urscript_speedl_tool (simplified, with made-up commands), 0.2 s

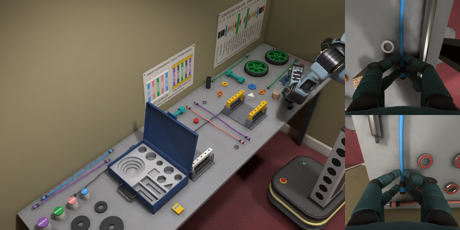R 1002 1417 1946, -3 100 -3, -71 0 71, 2, tips 19 -10 132, 19 8 132, -19 12 130, -19 -12 130. L 741 1420 1676, 3 100 4, 72 0 -69, 2, tips 19 7 133, 19 -10 132, -19 -11 131, -19 12 130. Base. Camera 1447, 0 68 73, 100 0 0

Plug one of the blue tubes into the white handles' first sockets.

right: speedl(in_tool([0.017, 0.005, -0.122, -0.06, 0.06, 0.00]), a=5)
right: rq_move(255)
right: set_thumb([0.000, 0.000, 0.000])
right: set_index([0.000, 0.000, 0.000])
right: set_middle([0.000, 0.000, 0.000])
right: set_ring([0.000, 0.000, 0.000])
left: speedl(in_tool([0.000, 0.004, -0.124, 0.05, 0.19, 0.00]), a=5)
left: rq_move(255)
left: set_thumb([0.000, 0.000, 0.000])
left: set_index([0.000, 0.000, 0.000])
left: set_middle([0.000, 0.000, 0.000])
left: set_ring([0.000, 0.000, 0.000])
set_base([0.000, 0.000, 0.00])
